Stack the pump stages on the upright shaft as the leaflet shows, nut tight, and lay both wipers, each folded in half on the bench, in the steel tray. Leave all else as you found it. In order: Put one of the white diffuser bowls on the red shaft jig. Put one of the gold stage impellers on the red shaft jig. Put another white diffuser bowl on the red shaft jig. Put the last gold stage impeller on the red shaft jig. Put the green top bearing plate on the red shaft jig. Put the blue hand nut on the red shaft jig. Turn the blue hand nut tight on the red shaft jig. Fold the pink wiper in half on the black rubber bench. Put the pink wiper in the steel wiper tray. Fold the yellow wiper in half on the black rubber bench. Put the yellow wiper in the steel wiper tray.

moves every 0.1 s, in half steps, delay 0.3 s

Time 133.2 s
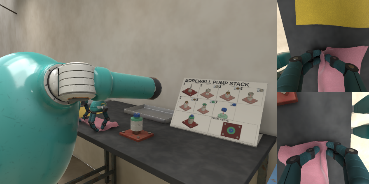C509 R450586492500600500425500434000t500493641i512510643m488508643e513528451 L417585531500600500575500566000t500506640i512492643m488492643e347513554

Rt500512494i500489496m500489495 Lt500488495i500511496m500511496
Rt500510495i500491497m500490496 Lt500490496i500510496m500510497
Rt500507497i500493498m500493498 Lt500492497i500509497m500508497
Rt500509496i500492497m500492497 Lt500491496i500511496m500510496
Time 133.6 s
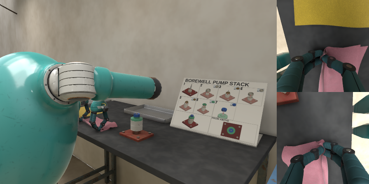C509 R451586492500600500424500435000t500495641i512508644m488507644e513528451 L417585531500600500575500566000t500506641i512492644m488492644e347513554

R500502500500498500500t500518489i500484492m500484492 Lt500481488i500519491m500518491
Rt500523486i500480490m500480490 L501504503500498500500t500478486i500521489m500521490
Rt500523485m500480489 Lt500477486i500521489
L500502500
Ri500480490m500480489 Li500521489m500521489
R502498501 L501500503500502500500t500477485
